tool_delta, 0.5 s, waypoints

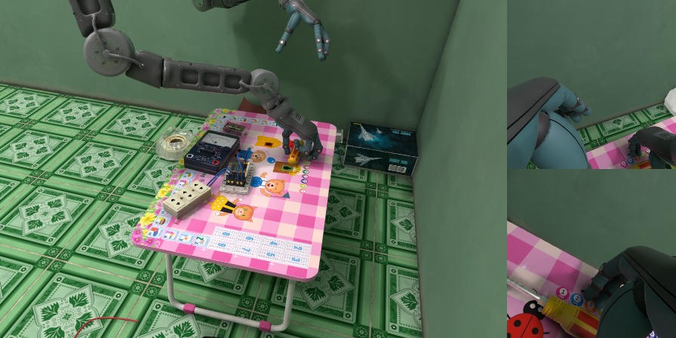R 142 615 875, 3 100 5, 95 -1 -32, 48, tips 14 13 125, 24 77 125, 6 75 125, -10 40 66. L 136 394 1029, -18 85 -49, -94 1 35, 96, tips 15 12 123, 21 -106 124, 4 -106 125, -13 -107 122. Base. Camera 924, 2 61 79, 100 -3 0

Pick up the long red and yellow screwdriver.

R500495496476499499498t501503500i500500500m500502500r500500500 L499501499 B500500500
